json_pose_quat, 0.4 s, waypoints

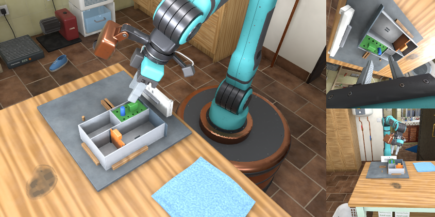R 651 148 150, 36 -21 -91, 53 85 1, 40. Camera 920 652 659, -42 -58 -70, -84 53 6
{"arm": {"position": [0.651, 0.148, 0.150], "rotation": [0.206, 0.272, 0.939, -0.052], "gripper": 0.040}}

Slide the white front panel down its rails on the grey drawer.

{"arm": {"position": [0.589, 0.107, 0.135], "rotation": [0.177, 0.524, 0.825, -0.114]}}
